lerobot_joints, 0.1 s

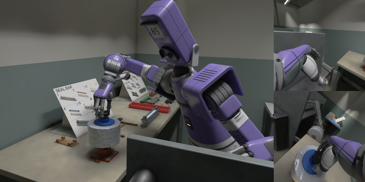R joints 147 66 -106 136 87 -56 28, 410 -127 213, 0 -2 -100, 70 71 -1, 54, tips 15 12 125, 24 81 125, 6 81 125, -10 40 66. L joints -4 21 95 129 112 -96 8, 199 402 214, 37 -59 -72, -93 -28 -24, 81, tips 15 1 124, 24 -95 126, 6 -95 125, -10 -40 66. Torso joints 384. Base. Camera 646 804 533, -38 -90 -22, -92 38 2
{"right_j1.pos": 147.3, "right_j2.pos": 65.9, "right_j3.pos": -106.1, "right_j4.pos": 135.8, "right_j5.pos": 87.3, "right_j6.pos": -55.7, "right_j7.pos": 28.0, "right_grip.pos": 56, "right_thumb_x.pos": 14.8, "right_thumb_y.pos": 12.1, "right_thumb_z.pos": 124.6, "right_index_x.pos": 24.1, "right_index_y.pos": 81.0, "right_index_z.pos": 125.3, "right_middle_x.pos": 5.7, "right_middle_y.pos": 81.4, "right_middle_z.pos": 125.4, "right_ring_x.pos": -10.1, "right_ring_y.pos": 40.4, "right_ring_z.pos": 65.8, "left_j1.pos": -4.4, "left_j2.pos": 20.6, "left_j3.pos": 94.5, "left_j4.pos": 129.0, "left_j5.pos": 112.0, "left_j6.pos": -95.7, "left_j7.pos": 7.8, "left_grip.pos": 84, "left_thumb_x.pos": 14.9, "left_thumb_y.pos": 1.0, "left_thumb_z.pos": 124.4, "left_index_x.pos": 23.6, "left_index_y.pos": -94.7, "left_index_z.pos": 125.6, "left_middle_x.pos": 6.2, "left_middle_y.pos": -94.7, "left_middle_z.pos": 125.3, "left_ring_x.pos": -9.9, "left_ring_y.pos": -39.9, "left_ring_z.pos": 65.7, "t1.pos": 384.2, "forward.pos": 0.0, "left.pos": 0.0, "turn_left.pos": 0.0}

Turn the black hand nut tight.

{"right_j1.pos": 140.9, "right_j2.pos": 65.6, "right_j3.pos": -101.2, "right_j4.pos": 127.0, "right_j5.pos": 107.1, "right_j6.pos": -55.1, "right_j7.pos": -9.1, "right_grip.pos": 56, "right_thumb_x.pos": 14.6, "right_thumb_y.pos": 12.2, "right_thumb_z.pos": 124.6, "right_index_x.pos": 24.1, "right_index_y.pos": 81.1, "right_index_z.pos": 125.3, "right_middle_x.pos": 5.7, "right_middle_y.pos": 81.4, "right_middle_z.pos": 125.4, "right_ring_x.pos": -10.1, "right_ring_y.pos": 40.4, "right_ring_z.pos": 66.0, "left_j1.pos": -4.4, "left_j2.pos": 20.6, "left_j3.pos": 94.5, "left_j4.pos": 129.0, "left_j5.pos": 111.9, "left_j6.pos": -95.7, "left_j7.pos": 7.7, "left_grip.pos": 84, "left_thumb_x.pos": 14.8, "left_thumb_y.pos": 0.9, "left_thumb_z.pos": 124.4, "left_index_x.pos": 23.6, "left_index_y.pos": -94.5, "left_index_z.pos": 125.6, "left_middle_x.pos": 6.0, "left_middle_y.pos": -95.3, "left_middle_z.pos": 125.3, "left_ring_x.pos": -9.9, "left_ring_y.pos": -39.8, "left_ring_z.pos": 65.7, "t1.pos": 384.3, "forward.pos": -0.1, "left.pos": 0.0, "turn_left.pos": 0.0}
